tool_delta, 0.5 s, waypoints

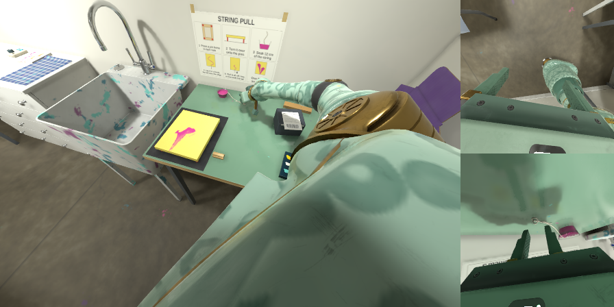R 82 528 736, -26 70 66, -93 1 -38, 31. L -450 337 -181, 0 100 0, 66 0 75, 110. Base. Head -49 55. Camera 563, 0 82 57, 100 0 0

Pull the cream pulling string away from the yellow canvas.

R490500490500501501509 L500500499500499500500 B500499500 E500500
